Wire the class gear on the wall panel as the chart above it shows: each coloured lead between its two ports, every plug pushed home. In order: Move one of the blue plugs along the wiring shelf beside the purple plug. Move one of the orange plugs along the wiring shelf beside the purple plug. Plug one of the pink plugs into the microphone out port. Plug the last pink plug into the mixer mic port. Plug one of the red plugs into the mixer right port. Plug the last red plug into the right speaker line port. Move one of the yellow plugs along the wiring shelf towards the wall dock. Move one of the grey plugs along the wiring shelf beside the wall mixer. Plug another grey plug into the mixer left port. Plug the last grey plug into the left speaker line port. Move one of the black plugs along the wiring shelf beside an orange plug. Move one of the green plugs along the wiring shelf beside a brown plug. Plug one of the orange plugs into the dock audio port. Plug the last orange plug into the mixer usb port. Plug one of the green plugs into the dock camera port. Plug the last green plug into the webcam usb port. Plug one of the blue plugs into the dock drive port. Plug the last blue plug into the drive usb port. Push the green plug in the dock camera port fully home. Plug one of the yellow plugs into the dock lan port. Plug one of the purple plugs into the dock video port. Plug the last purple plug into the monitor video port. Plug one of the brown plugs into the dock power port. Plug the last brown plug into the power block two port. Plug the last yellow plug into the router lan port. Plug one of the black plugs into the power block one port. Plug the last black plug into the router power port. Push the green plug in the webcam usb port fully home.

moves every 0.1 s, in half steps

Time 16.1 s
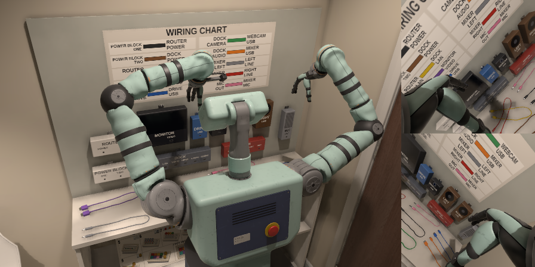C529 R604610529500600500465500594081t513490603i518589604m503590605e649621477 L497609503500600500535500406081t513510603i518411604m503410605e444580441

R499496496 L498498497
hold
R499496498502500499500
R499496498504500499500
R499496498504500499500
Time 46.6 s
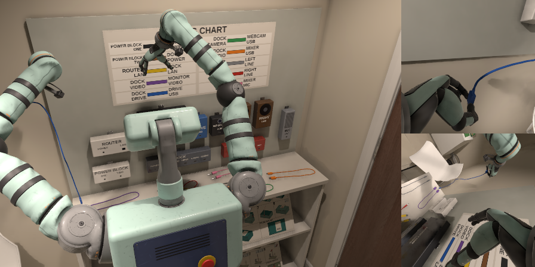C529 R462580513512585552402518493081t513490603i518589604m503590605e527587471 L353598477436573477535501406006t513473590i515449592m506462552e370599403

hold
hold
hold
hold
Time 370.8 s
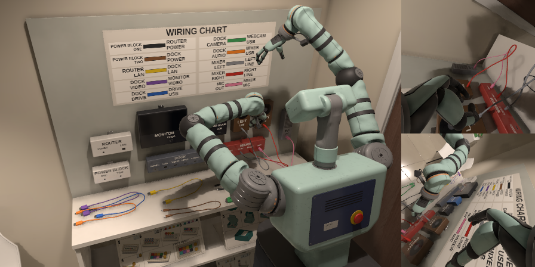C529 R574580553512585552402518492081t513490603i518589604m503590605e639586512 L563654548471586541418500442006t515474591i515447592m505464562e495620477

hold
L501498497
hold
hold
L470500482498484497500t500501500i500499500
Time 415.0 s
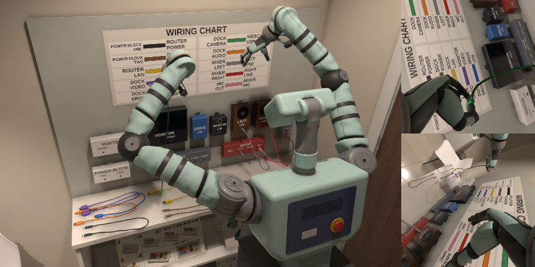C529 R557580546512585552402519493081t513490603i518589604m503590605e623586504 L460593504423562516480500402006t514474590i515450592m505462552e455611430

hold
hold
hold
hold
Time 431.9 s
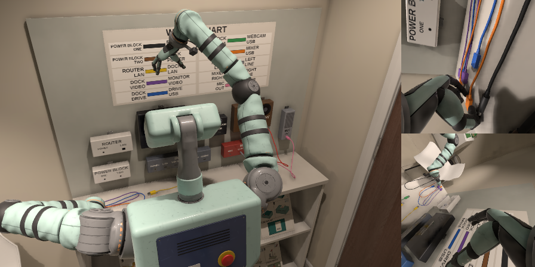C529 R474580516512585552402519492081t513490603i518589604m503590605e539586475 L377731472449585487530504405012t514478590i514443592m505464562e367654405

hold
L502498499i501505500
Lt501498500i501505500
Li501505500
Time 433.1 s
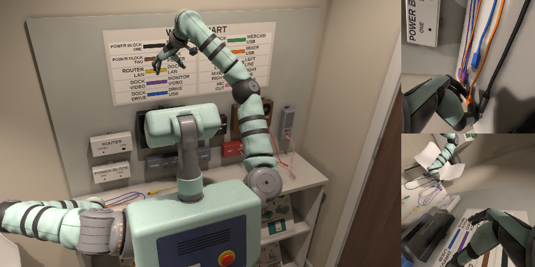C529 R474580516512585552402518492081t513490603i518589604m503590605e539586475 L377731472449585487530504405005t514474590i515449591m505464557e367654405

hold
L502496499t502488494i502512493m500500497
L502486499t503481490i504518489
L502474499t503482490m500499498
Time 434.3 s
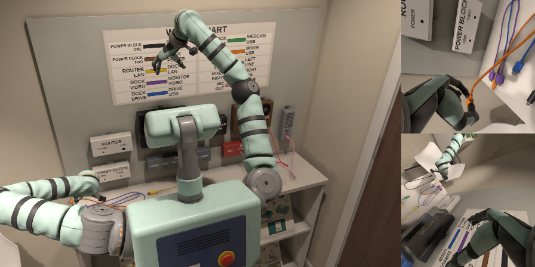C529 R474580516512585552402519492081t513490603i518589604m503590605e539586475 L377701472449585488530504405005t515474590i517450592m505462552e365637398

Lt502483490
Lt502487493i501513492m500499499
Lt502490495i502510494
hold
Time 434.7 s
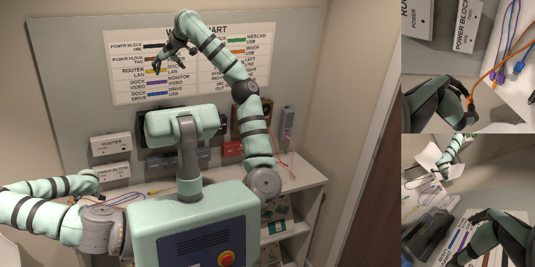C529 R473580516512585552402519492081t513490603i518589604m503590605e539586475 L377700472449585487530504405006t514474590i516450592m505462552e365637398

hold
hold
L502492499
L501472502499504506500
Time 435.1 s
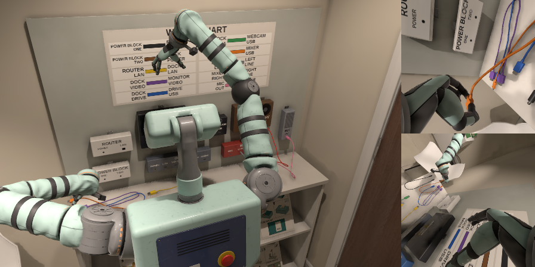C529 R474580516512585552402519492081t513490603i518589604m503590605e539586475 L377700472449585487530504405006t515474590i515450592m505461552e365637398

L501450504497508509500
L502430506496512515500
L500414507495514518500
L498408508494514519500
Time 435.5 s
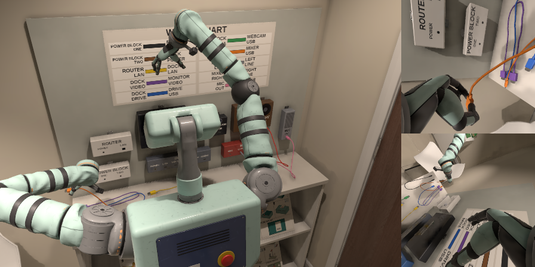C529 R474580516512585552402519492081t513490603i518589604m503590605e539586475 L376686473439579490521504402006t515474590i515450592m505461552e366631396

L500406510495516521500
L500406510495516521500t501489495i502511494m500501501
L497406509495516521500t501486493i502513492e507470495
L495406511496518519500t502484492i503515491e508466490
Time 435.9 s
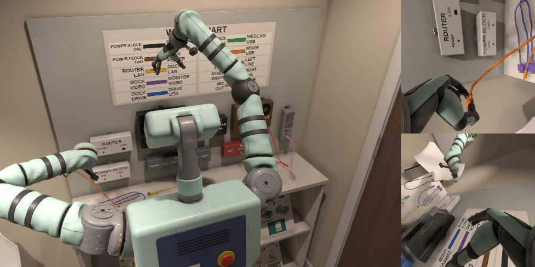C529 R474580516512585552402519492081t513490603i518589604m503590605e539586475 L375665476427568495509502400005t515474590i516450592m505462552e367625394

L492406510498518518500t502482490i502516489e505474487
L489408512500518517500t503481489i501518487
L487408513500520514500t503479487i503520485
L485408513500522514500
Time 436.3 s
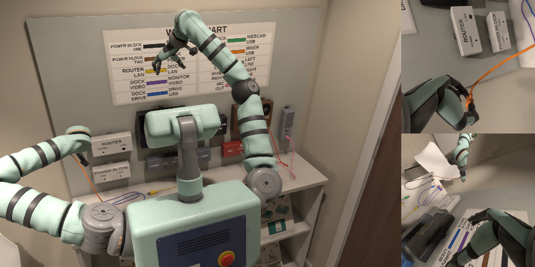C529 R474580516512585552402519492081t513490603i518589604m503590605e539586475 L372645479419559506494501400005t515474591i515450592m505462553e368620390

L485408513501522516500
L485408513503520515500
L485408513503520515500
L485408513503520515500
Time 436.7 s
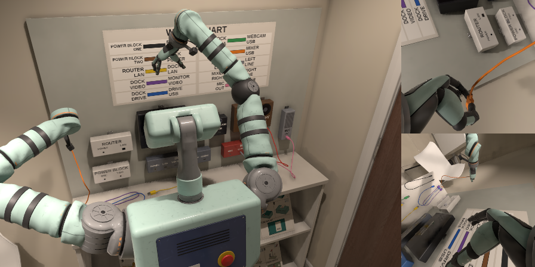C529 R474580516512585552402519492081t513490603i518589604m503590605e539586475 L368625483415550519478500403005t515474591i516450592m505462553e369617388

L485408513504518512500
L486410512505516511500
L488412511505516511500e507482510
L491422508504514509500
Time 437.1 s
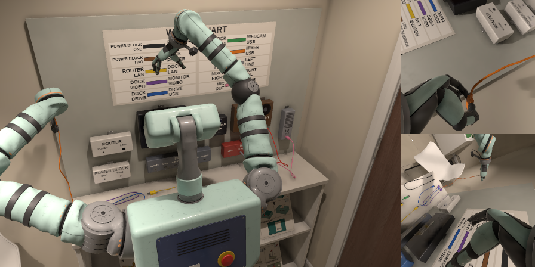C529 R473580516512585552402519492081t513490603i518589604m503590605e539586475 L364606487415542532465500406005t515474591i516450592m505462553e370614388

L495434506503510508500
L495448503503508508500
L498460504502506506500
L498478501
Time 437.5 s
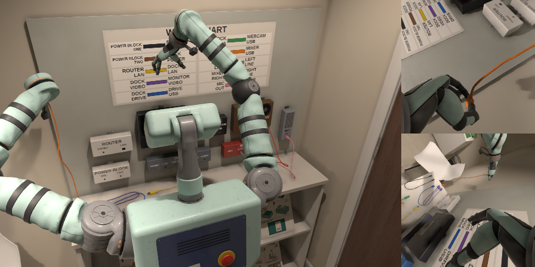C529 R474580516512585552402519492081t513490603i518589604m503590605e539586475 L362595488415538538459500409005t515474591i516450592m505462553e371612391

hold
Lt503480488i504518487
Lt502484491i503515491m500499499
Lt501489494i502511494
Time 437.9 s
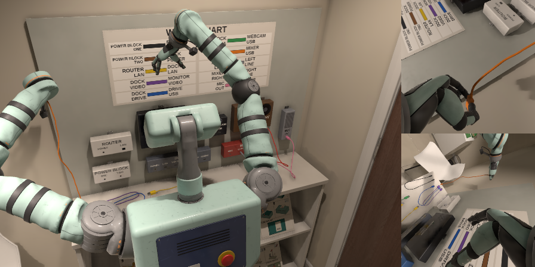C529 R474580516512585552402519492081t513490603i518589604m503590605e539586475 L362593488415537538459500409005t515474591i515450592m505462553e371611391

L504496499t500490494i502510494
B500498500
B500493500
B500484500
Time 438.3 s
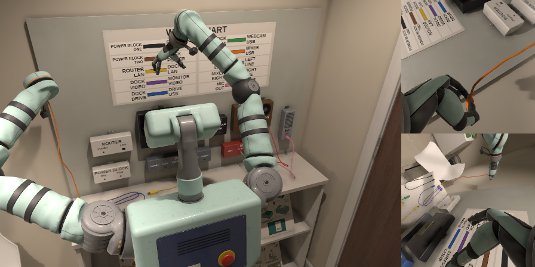C529 R474580516512585552402519492081t513490603i518589604m503590605e541586475 L362594489415537538459500409006t515474590i515450592m505461552e372611392

B500474500
B500465500
B500457499
B501450499
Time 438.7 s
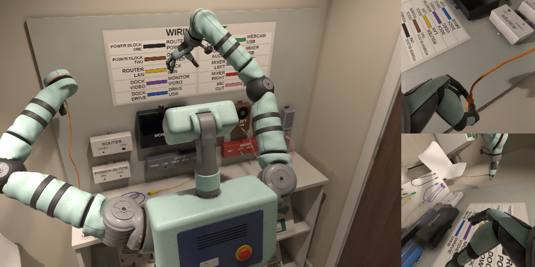C529 R489580522512585552402519492081t513490603i518589604m503590605e556586481 L377593494415537538459500409006t515474590i515450592m505461552e386611397

B501445500
B500440500
B500436499
B500433499
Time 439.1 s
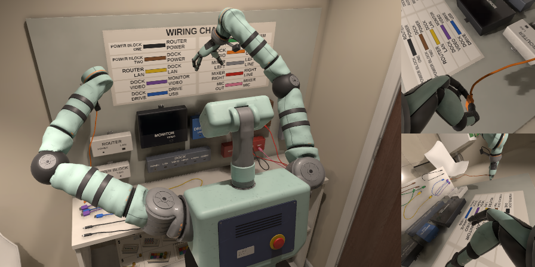C529 R509580530512585552402519492081t513490603i518589604m503590605e580586490 L398594503416537538459500409006t515474590i515450592m505461552e411611407

B501432500
B501432500
B500434499
B500436499
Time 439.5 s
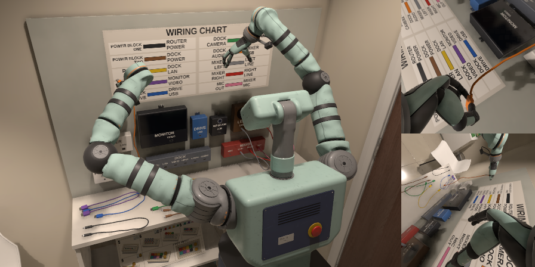C529 R542580542512585552402518493081t513490603i518589604m503590605e607586500 L431593515415537538458499409006t515474590i515450592m505461552e439611417

B500440499
B500446500
B501452500
B501459499
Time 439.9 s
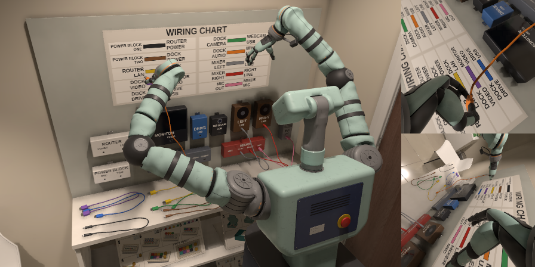C529 R566580550512585552402518493081t513490603i518589604m503590605e630586509 L454593523415537539458500409006t515474590i515450592m505461552e461611426

B500467499
B500476500
L494498492502502499500 B500485500
hold
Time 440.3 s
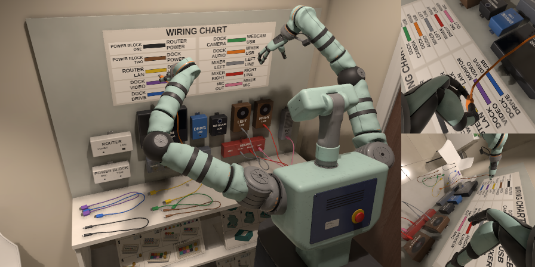C529 R577580555512585551402518493081t513490603i518589604m503590605e641586513 L465593528416537539458500409006t515474590i515450592m505461552e472612430

hold
hold
hold
hold
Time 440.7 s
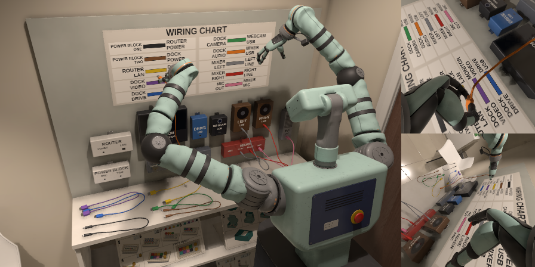C529 R575580554512585552402519493081t513490603i518589604m503590605e641586513 L463594527416537540457500409006t515474590i515450592m505461552e472612430

hold
hold
hold
hold
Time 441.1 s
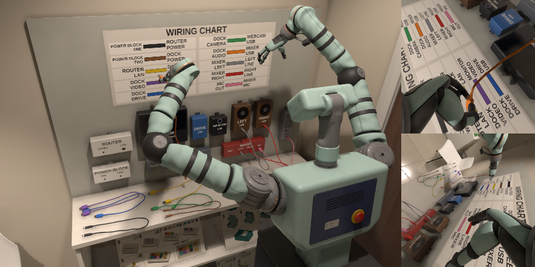C529 R576580554512585552402518493081t513490603i518589604m503590605e641586513 L464593528416537540457500410006t515474590i515450592m505461552e472612430

hold
hold
hold
hold
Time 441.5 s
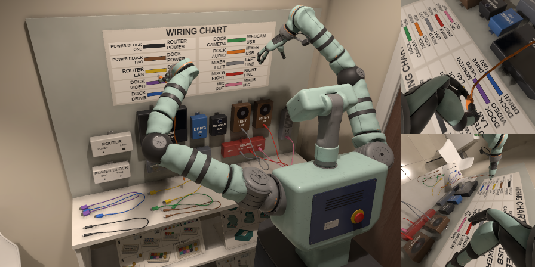C529 R575580554512585552402519493081t513490603i518589604m503590605e641586513 L464593528416537540457500409006t515474590i515450592m505461552e472612430

hold
hold
hold
hold
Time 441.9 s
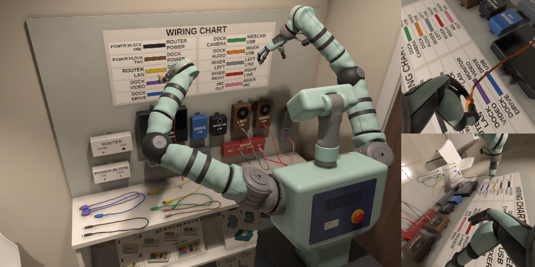C529 R576580554512585552402519493081t513490603i518589604m503590605e641586513 L464593528416537540457500410006t515474590i515450592m505461552e472612430

hold
hold
hold
hold
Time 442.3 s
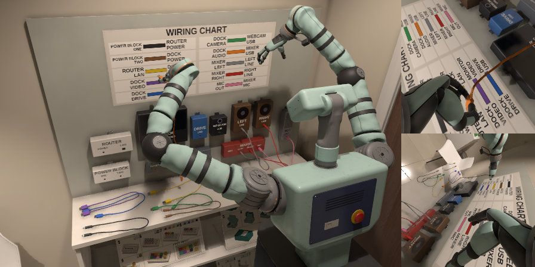C529 R576580554512585552402519493081t513490603i518589604m503590605e641586513 L464593528416537540457500409006t515474590i515450592m505461552e472612430

hold
hold
hold
hold
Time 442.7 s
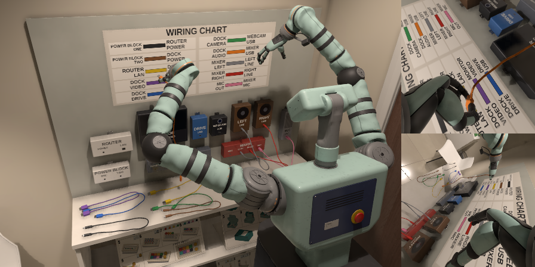C529 R576580554512585552402519493081t513490603i518589604m503590605e641586513 L464593528416537540457500409006t515474590i515450592m505461552e472612430

hold
hold
hold
hold
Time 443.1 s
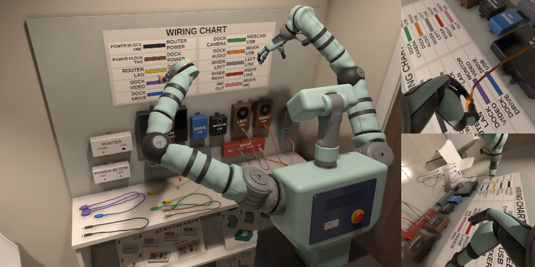C529 R576580554512585552402519493081t513490603i518589604m503590605e641586513 L464593528416537540457500409006t515474590i515450592m505461552e472612430

hold
hold
hold
Lt499490495m500501501
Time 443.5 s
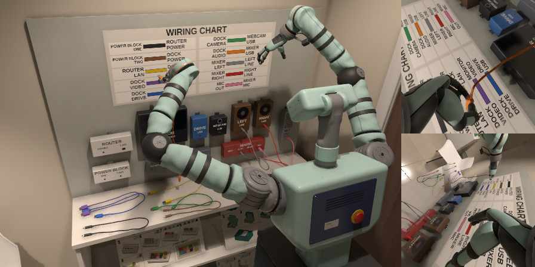C529 R576580554512585552402519493081t513490603i518589604m503590605e641586513 L464593528416537540457500409006t515474590i515450592m505461552e472612430

hold
hold
hold
hold
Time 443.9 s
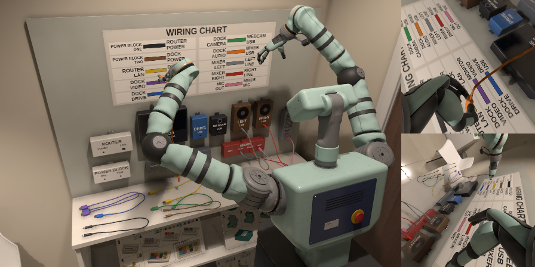C529 R576580554512585552402519493081t513490603i518589604m503590605e641586513 L464593528416537540457500409006t513474590i515450592m505462553e472612430

hold
hold
hold
hold
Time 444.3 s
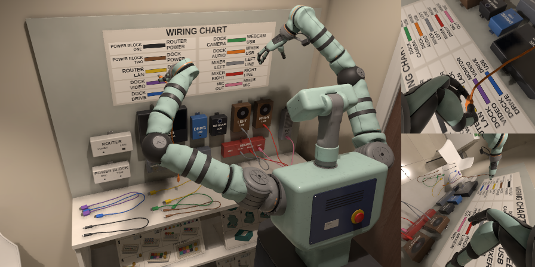C529 R576580554512585552402519493081t513490603i518589604m503590605e641586513 L464593528416537540457500409006t513474590i515450592m505462553e472612430

hold
hold
hold
hold
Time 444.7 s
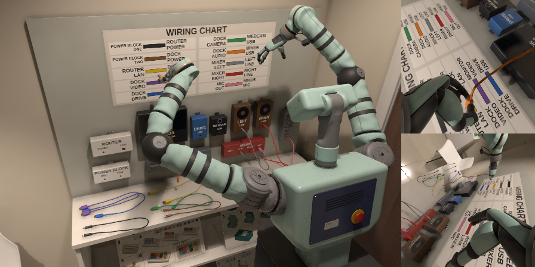C529 R576580554512585552402519493081t513490603i518589604m503590605e641586513 L464593528416537540457500409006t513474590i515450592m505462553e472612430

hold
hold
hold
hold
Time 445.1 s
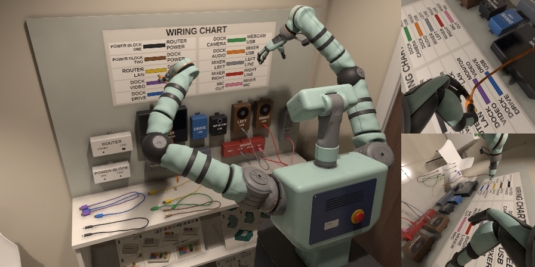C529 R576580554512585552402519493081t513490603i518589604m503590605e641586513 L464593528416537540457500409006t513474590i515450592m505462553e472612430

L499504496t502490496
L494512492
L492516491
L490518490
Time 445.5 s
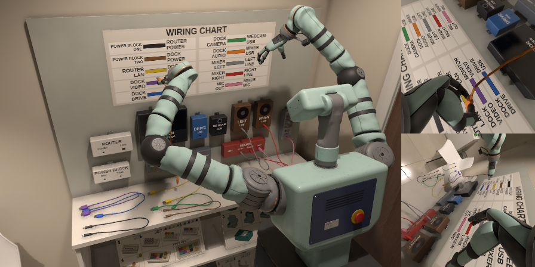C529 R576580554512585552402519493081t513490603i518589604m503590605e641586513 L462596527416537540457500410006t514474590i515450592m505462553e471613427

L489520491
L489518491
L490518490
L492516491
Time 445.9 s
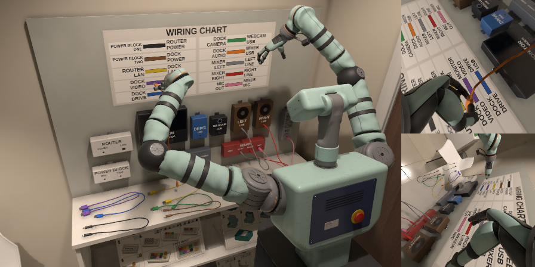C529 R576580554512585552402519493081t513490603i518589604m503590605e641586513 L459601525416537540457500409006t514474590i515450592m505462553e470615423

L493514493
L495510493
L499508496
L502508499
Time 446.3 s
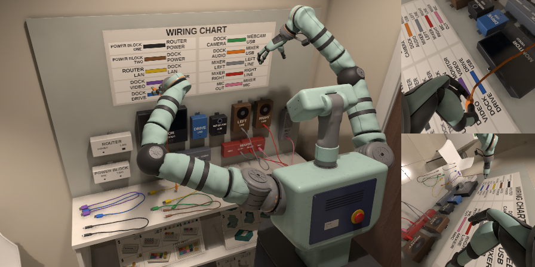C529 R576580554512585552402519493081t513490603i518589604m503590605e641586513 L457604524416537540457500410006t514474590i515450592m505462553e470616421

L504508499
L503508498
L503508498
L503508498
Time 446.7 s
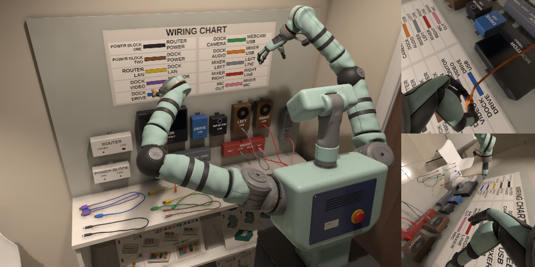C529 R576580554512585552402519493081t513490603i518589604m503590605e641586513 L457607524416537540458500409006t514474590i515450592m505462553e470616420

L503508498
L503508498
L504506499
L504506499
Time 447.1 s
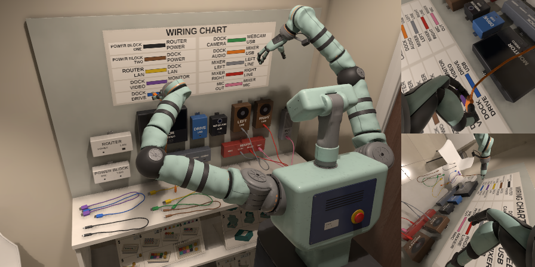C529 R576580554512585552402519493081t513490603i518589604m503590605e641586513 L457610524416537540458500409006t514474590i515450592m505462553e470617419

L514508503499500498500
L527510508
L542514512498498497500
L556520517497498495500
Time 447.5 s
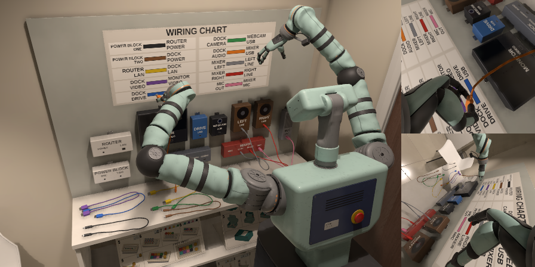C529 R576580554512585552402519493081t513490603i518589604m503590605e641586513 L463613526416539539458500409006t514474590i515450592m505462553e469617422

L568526521497496492500
L577536524496496491500
L579546523496498491500t502487494i502512493
L577552520495498489500t503485493i503514491e508498550
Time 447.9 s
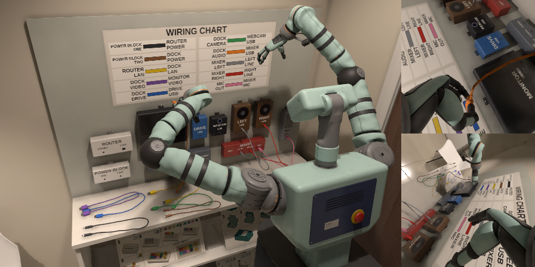C529 R576580554512585552402519493081t513490603i518589604m503590605e641586513 L478622531418545535460500408006t514474590i515450592m505462553e470617432

L575556517494496487500t503483492i503515490
L572556516495496486500t503481490i504517488
L573558518496498488500t503480488i504519486
L573558518495498489500t503479487i504520485
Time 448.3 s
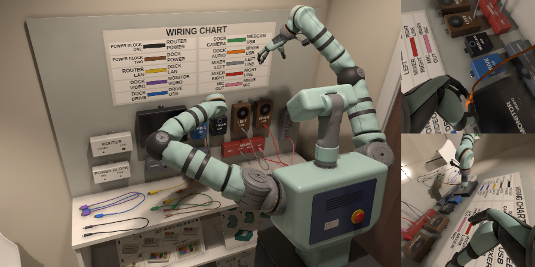C529 R576580554512585552402519493081t513490603i518589604m503590605e641586513 L494636535422554532463500407005t514474590i515450592m505462553e473618444

L573556518494500487500
L573556518494500485500
L575556517495500486500
L573554515494502487500
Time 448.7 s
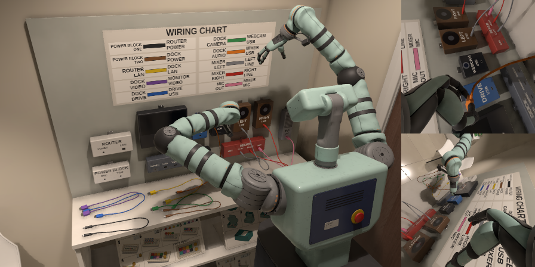C529 R576580554512585552402519493081t513490603i518589604m503590605e641586513 L510650539428563528464500407005t515474591i515450592m505462553e477621457

L571556515494504487500
L566562511495510486500
L555570506494520485500
L544574501493528486500
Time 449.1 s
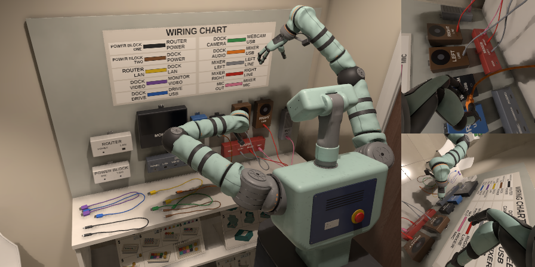C529 R576580555512585552402518493081t513490603i518589604m503590605e641586513 L525665542437571530456500410005t515474591i515450592m505462553e481628466

L531572496494532487500e489546495
L521566495495534489500
L505554497494536492500
L492542498495538493500
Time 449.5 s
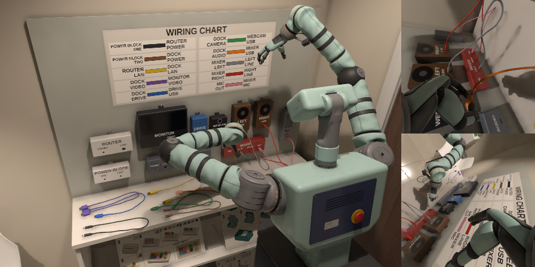C529 R576580554512585552402518493081t513490603i518589604m503590605e641586513 L530678542450577539438499421005t515474591i515450592m505462553e477637463

L480534499497538495500
L471530500495538496500
L470526502495538496500
L471526500496536498500
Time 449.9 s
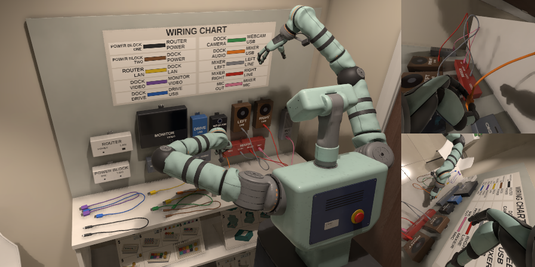C529 R576580554512585552402518493081t513490603i518589604m503590605e641586513 L525688543467581549416499445005t515474591i515450592m505462553e473639455

L471526500496536498500
L471526503498534497500
L466524507499526496500
L461522507499518498500
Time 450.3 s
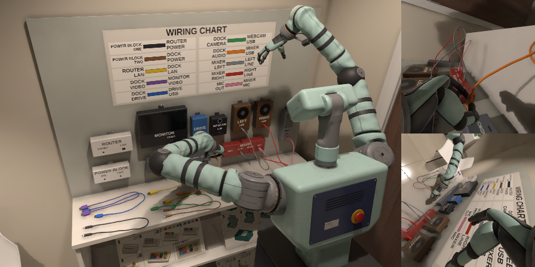C529 R576580554512585552402518493081t513490603i518589604m503590605e641586513 L518694544482582554406501467005t515474591i515450592m505462553e471641451

L466518507
L476512504
L489504502t501480487i504518487
Lt501484491i503515491m500499499
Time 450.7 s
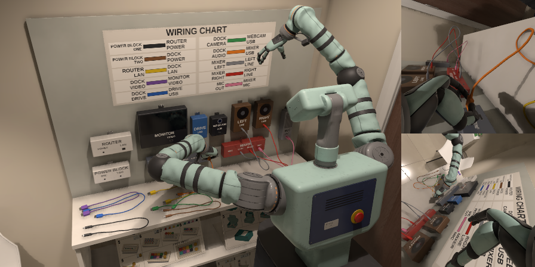C529 R576580554512585552402519493081t513490603i518589604m503590605e641586513 L512698545484583554405501470005t515474591i515450592m505462553e471644451

Lt500489494i502511494
Lt500490495i502510495
L502500499i502510494
L499514506m500501500
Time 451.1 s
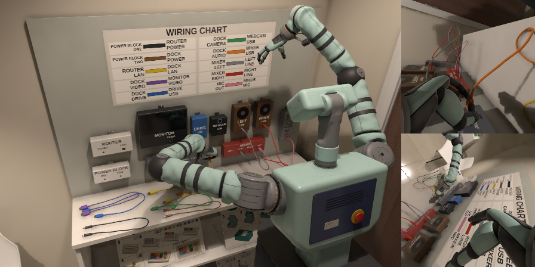C529 R576580554512585552402519493081t513490603i518589604m503590605e641586513 L512698546483583554405500470006t514474591i516450592m505461552e471644451

L496528512499498503500
L496532515
L498528511498500501500t501489494m500500501
L498518511497500502500t501490495
